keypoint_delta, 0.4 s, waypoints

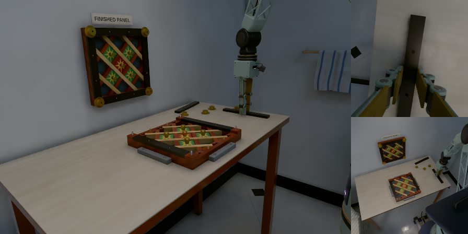R 336 333 1194, 0 100 0, -65 0 -76, 29. Base. Camera 359, -1 29 96, 100 3 0

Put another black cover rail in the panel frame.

R500500500481500478519500523 B500500500
